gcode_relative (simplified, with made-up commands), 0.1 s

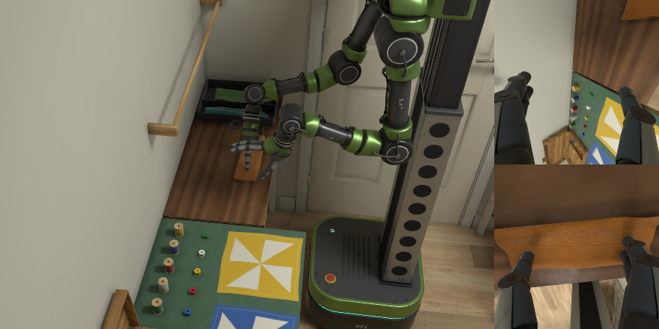R 511 6 28, -1 0 -100, -4 -100 0, 126, tips 0 -75 145, 12 74 146, -12 74 147. L 486 258 209, 78 0 -63, -63 0 -78, 126, tips 0 75 145, 12 -74 147, -12 -74 146. Base. Camera 297 1669 1506, 10 -73 -68, -99 -14 0

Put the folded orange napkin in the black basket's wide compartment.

T1 G91 G1 X-0.2 Y0.3 Z-0.4
